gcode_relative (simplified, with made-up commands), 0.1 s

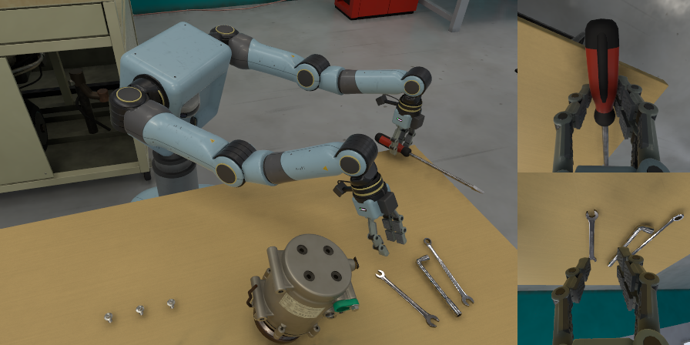R 828 -276 105, 48 -3 -87, 30 94 14, 35. L 746 181 28, 1 0 -100, 39 92 0, 28. Camera 851 -938 824, -35 67 -65, 88 47 1

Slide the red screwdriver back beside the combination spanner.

T1 G91 G1 X-4.9 Y2.2 Z16.6 A-0.1 B-1.6 C0.2 S34.7
T2 G91 G1 X0.5 Y-2.6 Z0.1 A-0.1 B0.0 C5.3 S0.0
